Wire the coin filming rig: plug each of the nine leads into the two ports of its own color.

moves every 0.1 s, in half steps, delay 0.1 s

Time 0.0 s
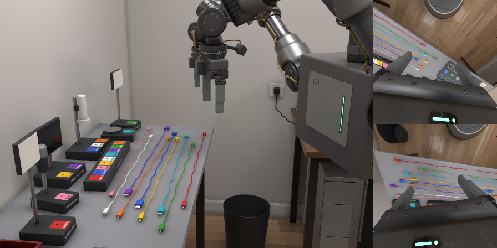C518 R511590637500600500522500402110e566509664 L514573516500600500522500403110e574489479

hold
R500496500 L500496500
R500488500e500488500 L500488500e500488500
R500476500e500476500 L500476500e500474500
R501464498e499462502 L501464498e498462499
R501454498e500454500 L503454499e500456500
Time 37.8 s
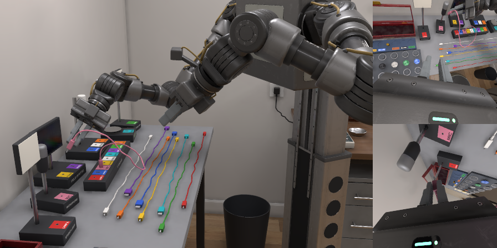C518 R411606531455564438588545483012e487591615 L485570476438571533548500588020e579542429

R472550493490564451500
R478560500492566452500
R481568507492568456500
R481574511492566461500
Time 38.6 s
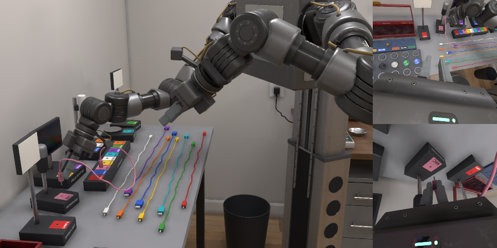C518 R403633532456582464563500423012e487585603 L485570476438571534548500588020e579542429

R496526505
R499508502
hold
hold
hold
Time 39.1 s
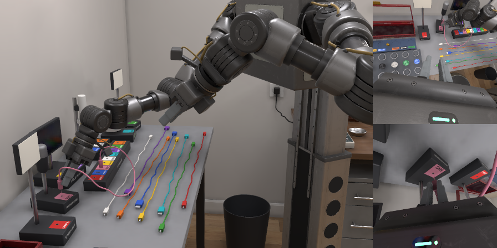C518 R403636533455582464563500422012e487585602 L485570476438571534548500588020e579542429

hold
R500502500
R499506502
R499510502501500498500
R499512502
R500512500
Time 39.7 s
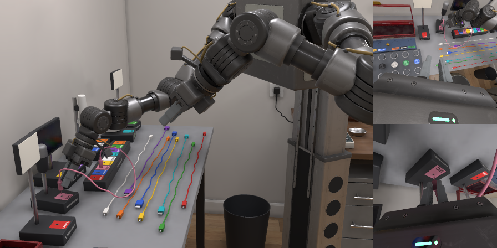C518 R403638533456582464563500422012e486584602 L485570476438571534548500588020e579542429

R500512500
R499512502
R499510502
R500512500
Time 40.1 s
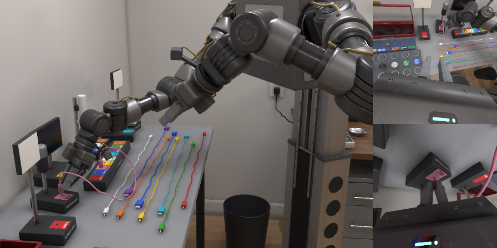C518 R403640533456582464563500422012e486583602 L485570476438571534548500588020e579542429

R500516500
R500518500
R500516500
R500520500
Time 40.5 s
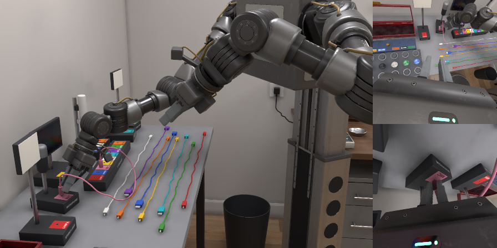C518 R403641533455582464563500422012e486583602 L485570476438571534548500588020e579542429

R500524500
R500526500
R499526502
R499532502
